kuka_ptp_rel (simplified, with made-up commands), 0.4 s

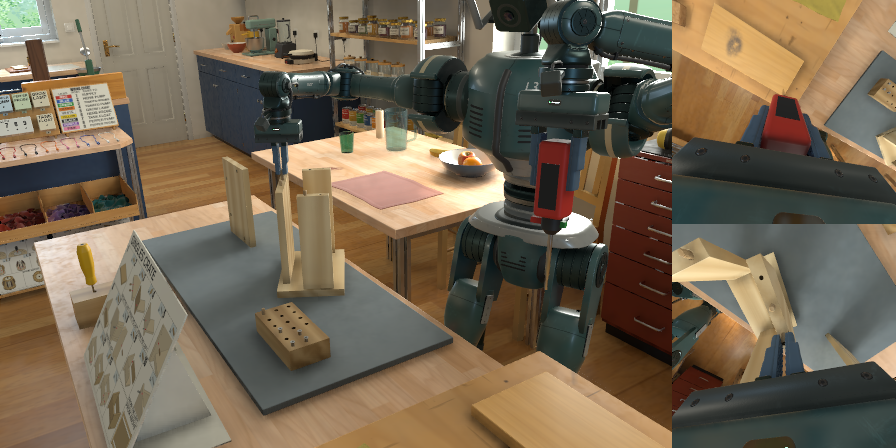R joints 95 101 -86 111 -88 98 -24, 308 -503 303, 0 -1 -100, 57 -82 1, 6. L joints 123 46 -101 87 -75 99 38, 503 269 460, 14 4 -99, -4 -100 -4, 42. Torso joints 472. Base. Camera 1319 598 737, -69 -63 -37, -66 75 -5

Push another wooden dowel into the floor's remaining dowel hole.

R: PTP_REL {A1 -0.36, A2 0.05, A3 -0.26, A4 -0.02, A5 -0.17, A6 -0.59, A7 -0.09}
R: GRIP(0.0)
L: PTP_REL {A1 0.01, A2 -0.03, A3 0.00, A4 -0.08, A5 0.02, A6 0.03, A7 -0.05}
L: GRIP(31.9)
